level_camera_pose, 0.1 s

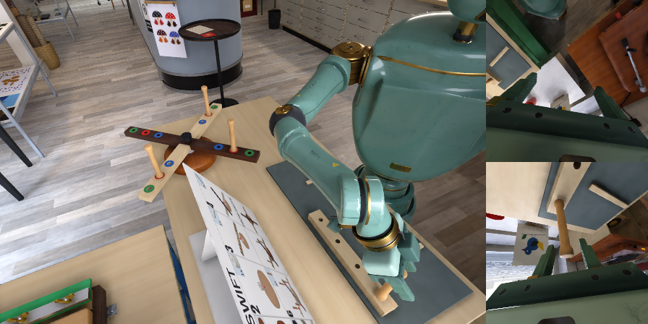R 275 494 193, 54 80 -28, 47 -1 88, 46. L 659 347 216, 0 100 0, 90 0 -45, 110. Base. Camera 625, -4 69 73, 100 5 0
R569624298554580472547499588046 L665587304500600500590500455110 B500500500

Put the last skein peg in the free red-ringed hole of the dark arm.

R569627298
